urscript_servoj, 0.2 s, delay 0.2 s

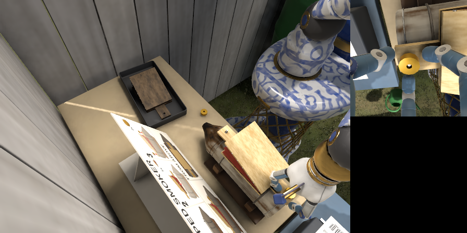R joints -57 32 -23 102 17 49 150, 418 298 154, -1 1 -100, -56 -83 -1, 38, tips 0 -27 146, 23 13 147, -23 13 147. Torso joints 544. Base. Camera 731 279 719, -29 -47 -83, -85 53 -1
servoj([-0.9970, 0.5634, -0.4041, 1.7798, 0.2980, 0.8560, 2.6147])
rq_move(187)
set_thumb([0.000, -0.027, 0.146])
set_index([0.023, 0.013, 0.147])
set_middle([-0.023, 0.013, 0.147])
set_torso([0.544])
set_base([0.000, 0.000, 0.0000])

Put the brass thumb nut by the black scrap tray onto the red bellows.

servoj([-1.0083, 0.5079, -0.4226, 1.7635, 0.2686, 0.9236, 2.6237])
rq_move(174)
set_thumb([0.000, -0.030, 0.146])
set_index([0.027, 0.015, 0.147])
set_middle([-0.026, 0.015, 0.146])
